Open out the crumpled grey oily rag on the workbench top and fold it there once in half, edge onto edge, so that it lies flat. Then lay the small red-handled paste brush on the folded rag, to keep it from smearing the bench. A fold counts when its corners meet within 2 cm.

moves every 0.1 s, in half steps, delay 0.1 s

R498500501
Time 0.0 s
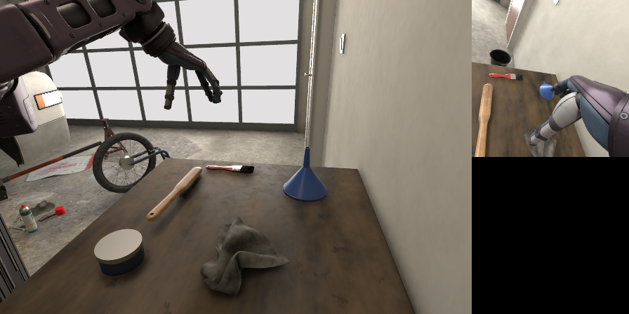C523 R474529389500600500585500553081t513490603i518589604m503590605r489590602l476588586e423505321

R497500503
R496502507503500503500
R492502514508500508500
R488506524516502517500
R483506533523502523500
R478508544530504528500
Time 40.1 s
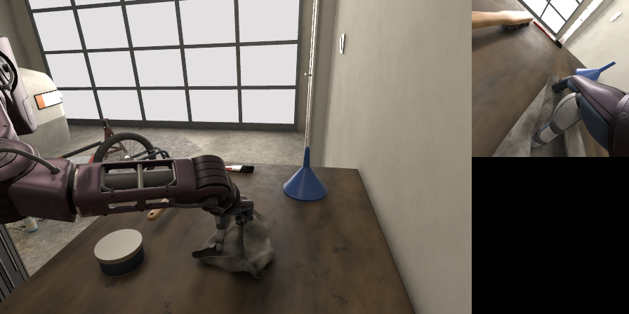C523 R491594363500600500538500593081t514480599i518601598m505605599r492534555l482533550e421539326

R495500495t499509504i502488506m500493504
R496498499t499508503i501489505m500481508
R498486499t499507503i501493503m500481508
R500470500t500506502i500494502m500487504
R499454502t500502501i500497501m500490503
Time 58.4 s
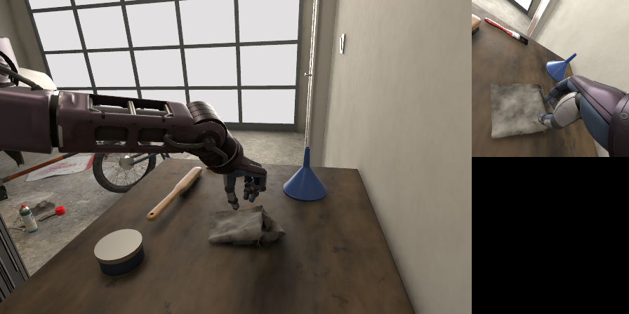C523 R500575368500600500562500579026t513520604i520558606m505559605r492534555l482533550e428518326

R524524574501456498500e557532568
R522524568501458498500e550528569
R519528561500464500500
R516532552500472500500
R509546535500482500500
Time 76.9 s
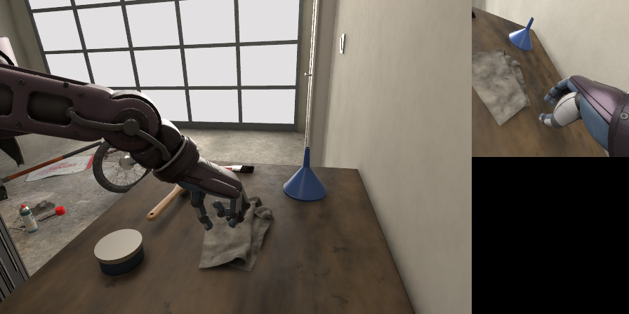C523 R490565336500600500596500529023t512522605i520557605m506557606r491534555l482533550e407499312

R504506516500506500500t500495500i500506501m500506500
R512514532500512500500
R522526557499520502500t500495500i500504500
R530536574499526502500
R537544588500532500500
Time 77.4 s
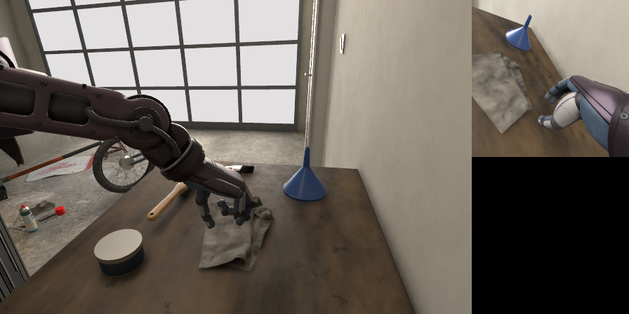C523 R493568342499600500598501521033t512517605i520562606m506563606r491534555l482533550e413504314

R539548595500536500500
R540548593500538500500
R537548588500536500500
R528548574498528499500
R520550557498520499500
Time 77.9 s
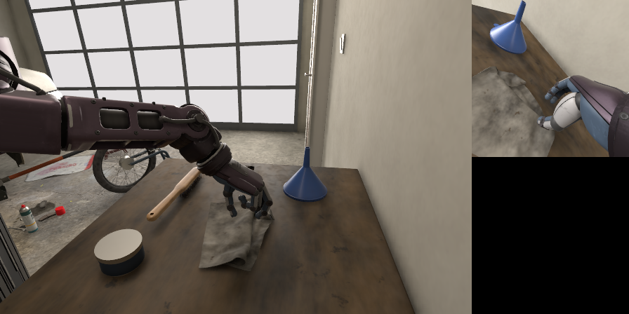C523 R502580363498600501600502493034t512516605i520562605m506563606r491534555l482533550e428521326

R512552532e524532533
R505552514
R499544502
R496534501
R496520501
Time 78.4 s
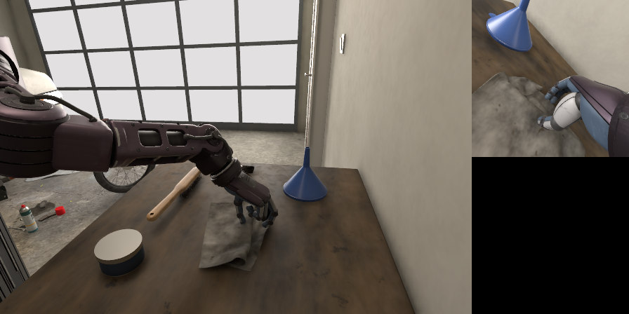C523 R504592369498600500599502486034t512516605i520562605m506563606r491534555l482533550e431527331

R498508501
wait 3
R498504501
Rt501500500
Rm499500500
hold
Rt501500500
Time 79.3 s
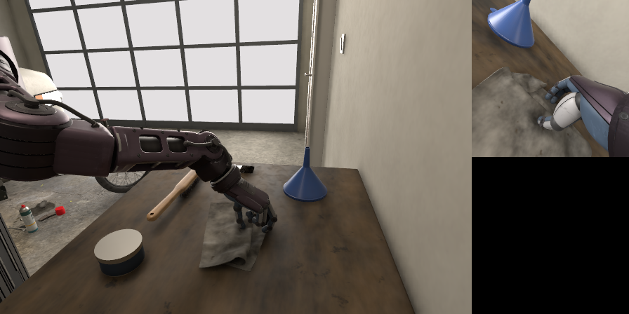C523 R504593369499600500599501486034t512516604i520562605m505563605r491534555l482533550e431527331

Ri499501500
R498504499t501494500i499507500m500506500
R498504493t501479500i499522500m500520500
R495506486t502467496i499531497m500533498
R494506482t501467493i499529494m500533496
R495508480t500486496i500519492m500525495
R495504486t499501501i501500500m500513496
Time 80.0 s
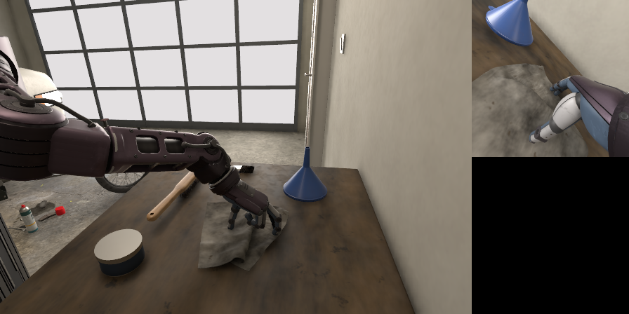C523 R504594366499600500599501486081t514483601i518594602m505596603r491534555l482533550e430526330

R496502493t499507503i501495502m500504499
R497502497i501493503m500498501
R498502499i501494502m500490504
R498486501t500502501i501495502m500488504
R498470501t500502501m500489503
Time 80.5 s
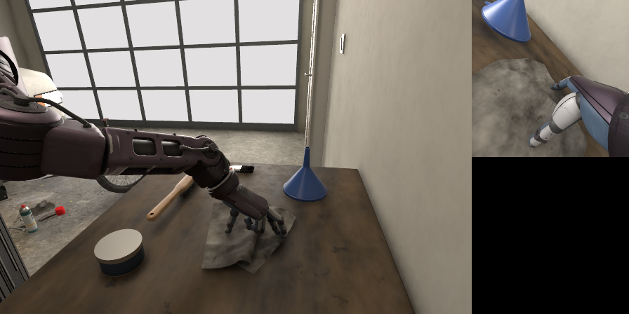C523 R503593365499600500599501486081t513489603i520588605m505596604r491534555l482533550e430526329

R498452501m500493502
R498444501i500502499
R498458501m500499500
R498480501
Rt500499500i500503499
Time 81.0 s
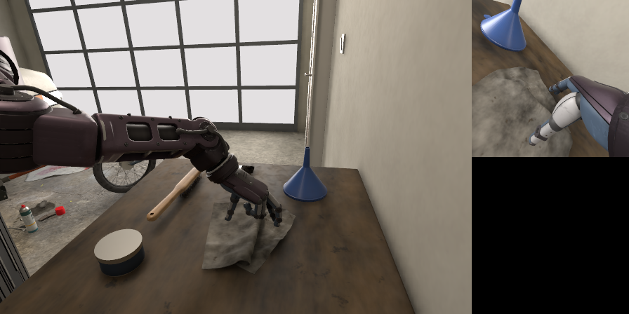C523 R503584365499600500599501486081t513490603i520586605m505589605r491534555l482533550e429522327

hold
hold
R492484492501500498500t500512501i500489500m500488500
R485468479501498496500t500514501
R474452458501486496500t500512501i500489500m500488500
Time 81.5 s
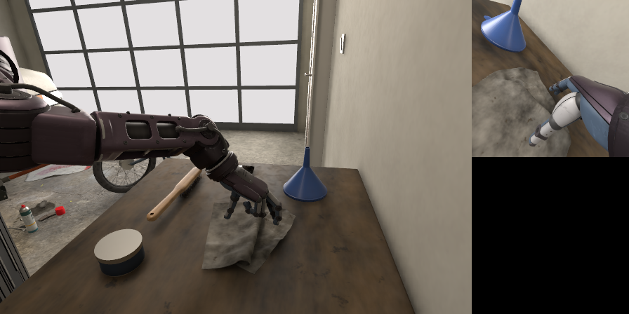C523 R503583364499600500599501486075t513494604i520581606m505583605r491534555l482533550e427520325

R462446440501474498500i500490500m500488500
R454442424500468500500t500503499i500488500m500488500
R450442421500470500500t500503498i500489500m500488500
R459452434500476500500t500508499i500495500
R470466455500482500500t500511500i500495500m500495500
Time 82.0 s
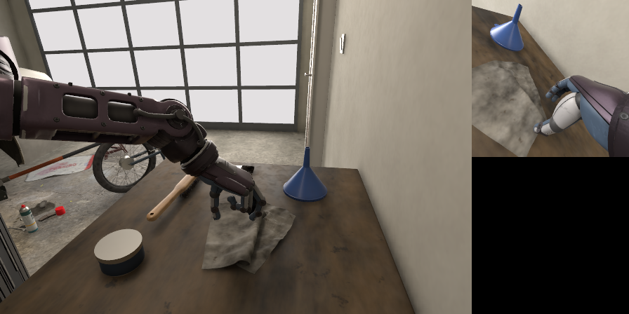C523 R493570348501600500600499507046t513506605i520564606m505565605r491534555l482533550e413503314

R485482478t500512500m500496500
Rt500510499i499492499m500494499r500500499l501500499
Rt500503500i500499500m500499500r501500500l501500500
Rt500510498i500495499m500495499r500500499l500500499
Rt500500501i500502500m500502500r500500501l500500501
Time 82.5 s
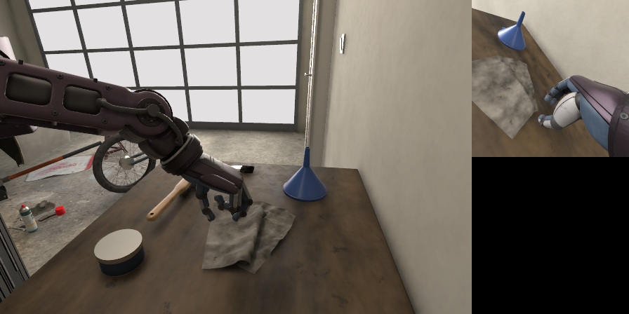C523 R491567344500600500599500512027t513519604i520558605m505559605r492534555l482533550e410500313

R503504505500502500500t500492500i500509500m500509500
R510512511500508500500
R520526518500516500500t500492500
R532540527498524499500i500503500
R541550531498530499500
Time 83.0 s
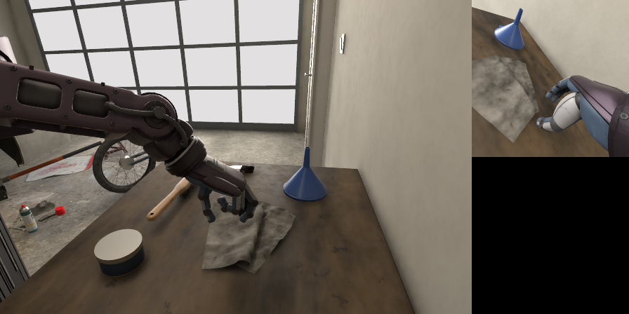C523 R493570345500600500600500506042t513512604i520566605m505567605r492534556l482533551e414505315

R543556534499534498500
R539558531501530498500
R530560526501522498500
R520558518500512500500
R508554508
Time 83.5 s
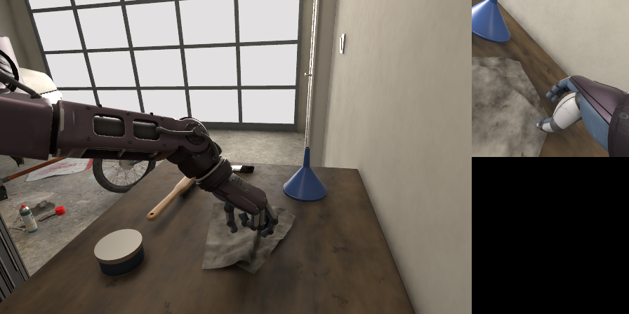C523 R503584352501600500599499483043t513511604i520567605m505567605r492534556l482533551e425518323

R499546502
R498536501
R498524501
R498512501
hold
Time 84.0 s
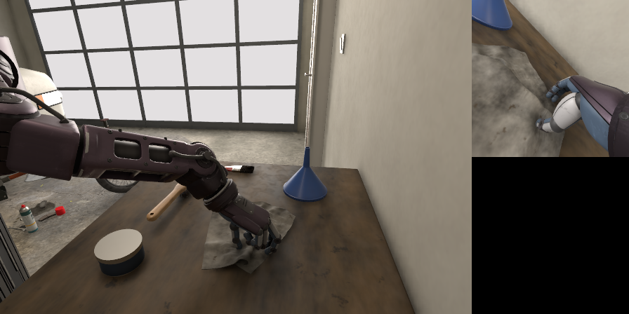C523 R503593353501600500598499482043t513511604i520567605m505567605r492534556l482533551e426522325

hold
hold
R498504499t500487500i500512500m500512500
R495504495t500473497i500521499m500522500
R490506489t500470495
R489506487t500476493i500510499
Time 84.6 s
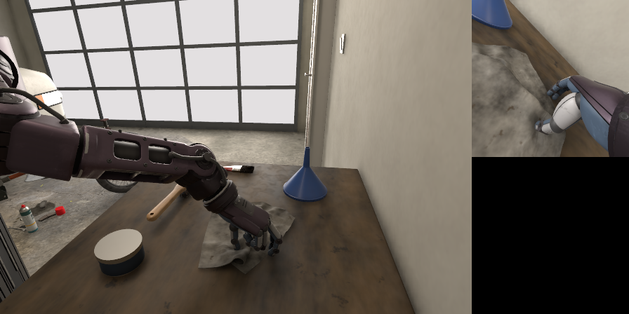C523 R503593352500600500598500482075t513496604i520583605m505583606r492534556l482533551e426522324

R490504489t501489495i500504500m500505500
R494504492t500501501
R495504497t500508504
R497506497t500509504
R498496499t500507503
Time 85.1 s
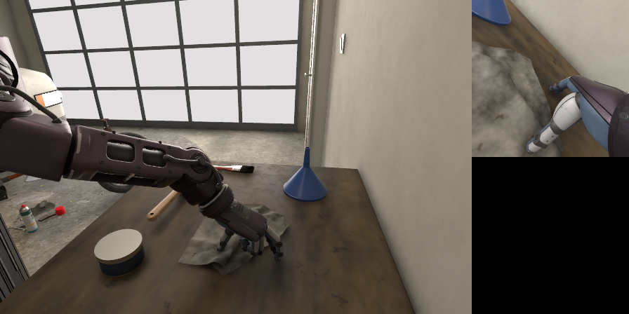C523 R501594350501600500598499483081t513484601i520588605m506591605r492534556l482533551e425521323

R498478499t500506502
R500460500t499506502m499499501
R499444502t500503501m500499500
R497448503t499500500
R498468501t500499500
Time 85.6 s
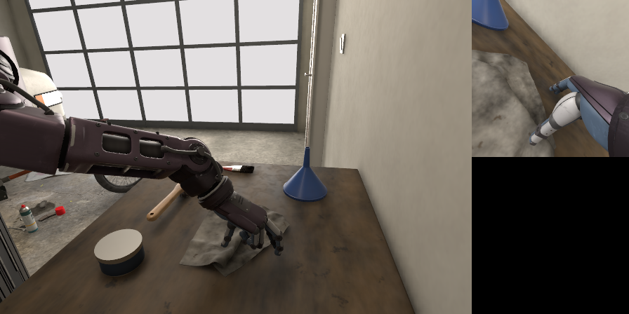C523 R502587350501600500598499482081t513491604i520588605m505590605r492534556l482533551e423517321

hold
Rt500499500
hold
R498496501t500506501i500495501m500494500
R492482500t500511501i500488500m500488500
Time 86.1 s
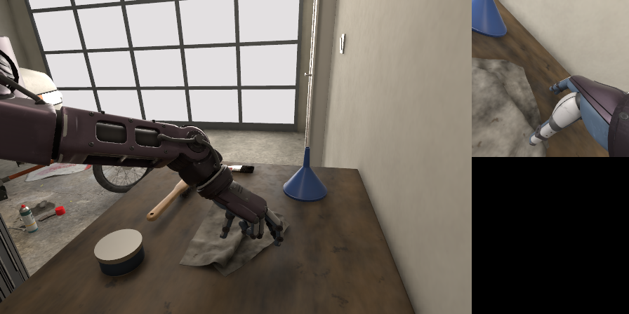C523 R501584350501600500598499482081t512490603i520588605m505590605r492534556l482533551e423516321

R485466496500498500500t500515501i500489500m500488500
R476456490500486500500t500512500m500488500
R471452486498474499500t500511500i500492499m500488500
R463448482498464501500i500489500m500488500
R457444481499464502500t500506500i500490500m500495500
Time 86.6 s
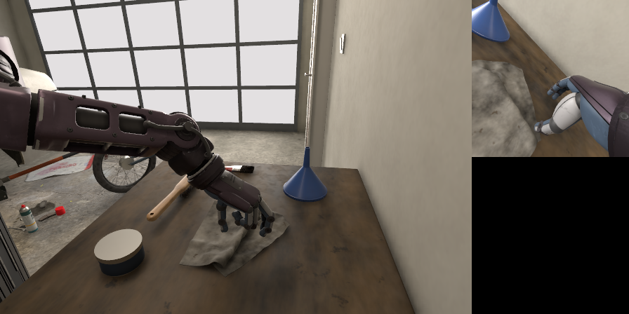C523 R497576347501600499600499493050t513509605i520571605m505570605r492534556l482533551e417507316

R463450482502470501500t500504500i500495500m500495500
R472464489500480500500t500503500i500497500
R487482495500488500500t500499500i500499500m500499500r500500499l500500499
Rt501512498i500493499m500494499r500500498
R499498502t500502500i501500500m500499500r500500499
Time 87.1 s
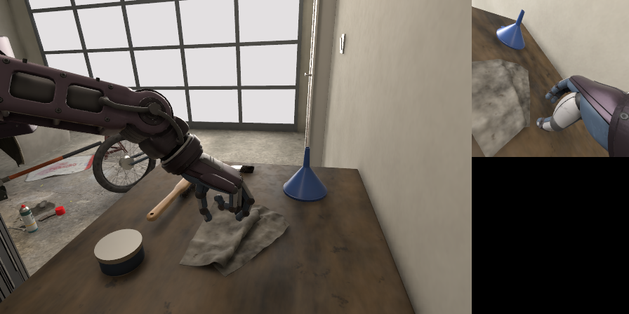C523 R491567344501600500599499512038t513513605i520563605m505564605r492534556l482533550e410499314

Rt501512498i500495499m500494499r500500499
Rt500496500i500503500m500502500r500500501
hold
R499500504500502500500t499490501i500507501m500507501
R502504509500506500500t499490501i500509501m500509501
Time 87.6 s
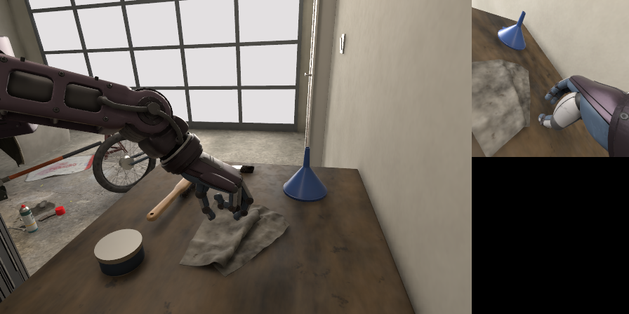C523 R491567344500600500599500512033t513517604i520562605m505563605r492534555l482533550e410499314

R504510516500514500500i500507500m500507500
R506516524500524500500
R510520532500532500500
R513522537500538500500
R515526539500542500500
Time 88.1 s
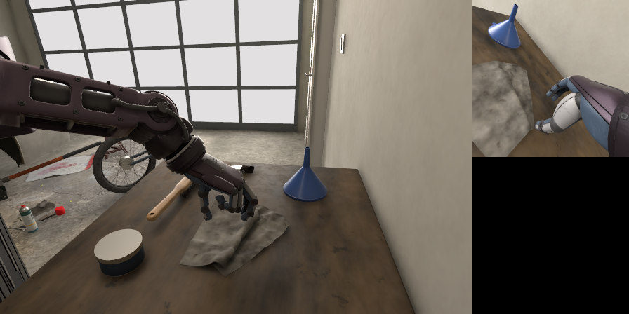C523 R492570348500600500600500495049t512508605i520570605m505570605r492534556l482533550e415505316

R512526540500542500500
R512526540500542500500
R512526540498542499500
R513526538499544498500
R511524536501542498500
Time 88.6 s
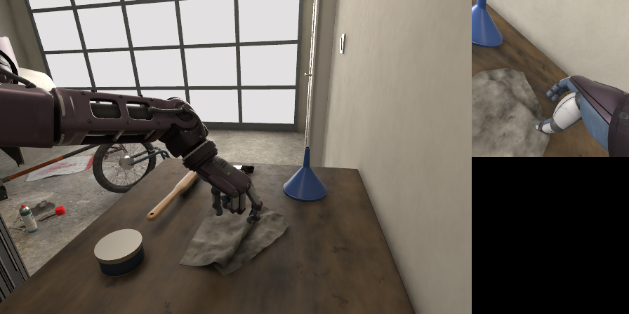C523 R496577358500600500591500458050t512508605i520570605m505571605r492534556l482533550e425518323

R511524530500540500500
R508530531500536500500e538530545
R509538529500528500500e538516545
R507548522500516500500e526512534
R503556513e515514522
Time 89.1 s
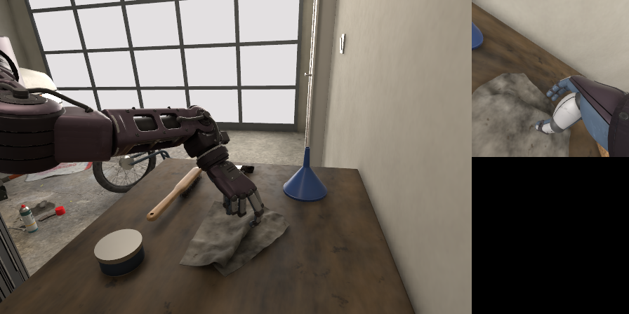C523 R499584364500600500577500437050t512508605i520570605m505571605r492534556l482533550e433525333

R499550504e507518514
R498538501
R498522499
R498508501
hold
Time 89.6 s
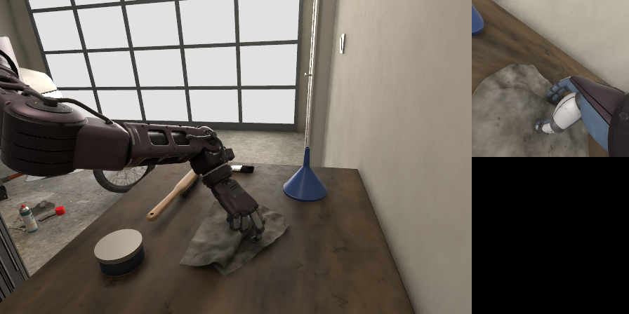C523 R499593365500600500577500436050t512508605i520570605m505570605r492534556l482533550e434528335

hold
Rt501500499
R498504501
R498506501t501500500m500500501
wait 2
R501506498t501487500i500512500m501513500
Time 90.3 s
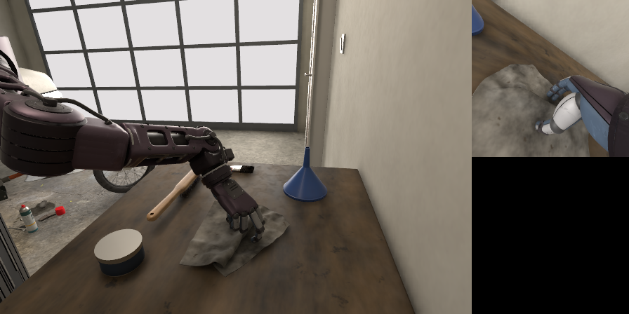C523 R499593365501600500577499436050t512508604i520570605m505571605r492534556l482533550e434528335

R505508495498500499500t501477497i500519499m501524499
R508508492t501475495m500527498
R510508492t501482494m500522498
R510508492
R505506495t500499500
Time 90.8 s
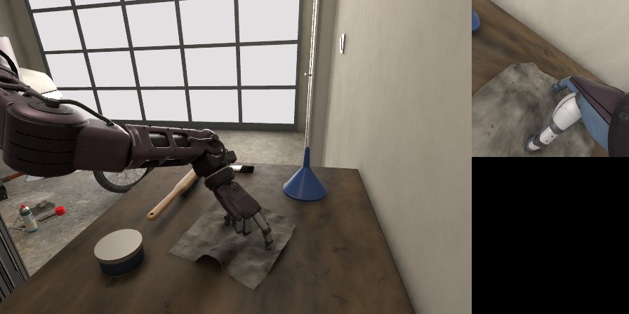C523 R501594364501600499576498435081t514481599i520590604m506600603r492534556l482533550e435528335

R501506496t499507503m499499500
R501508498t499508504m499494501
R501496498t499508504i500498501m500490502
R500482500t499508503m500491502
R500462500t499509503m500491502
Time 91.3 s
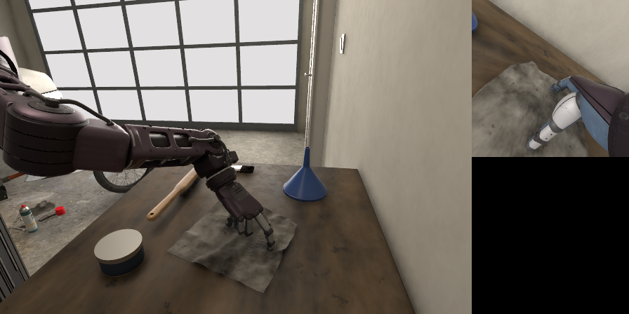C523 R501593363501600499576499436081t513488603i520589604m505593605r492534556l482533550e434528335

R498444501t500503501i501500500m500496500
R496448501t501500500i500501500m500499500
R498470501t501498500
Rm500501500
R499498502
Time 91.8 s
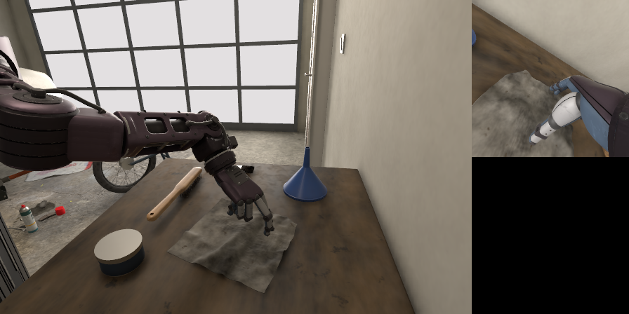C523 R501585363501600499576499436081t513490604i520589604m505589605r492534556l482533550e434525333

hold
hold
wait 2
R495484495t499505501i500496501m500496500
R491472487501498502500t499516501i500485501m500488500
R488468482501486502500m500488500
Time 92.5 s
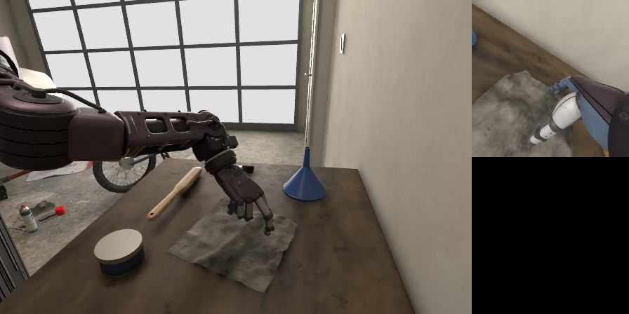C523 R501583362501600499577499436081t513493604i520586605m505587605r492534556l482533550e433524332

R486474482502474501500t500512500i500489500m500488500
R485478479500464500500t500511500i500489500m500488500
R485478478500460500500t500507500i500495500m500489500
R482476473500460500500t500505500i500496500m500495500
R481474470500460500500t500501500m500500499
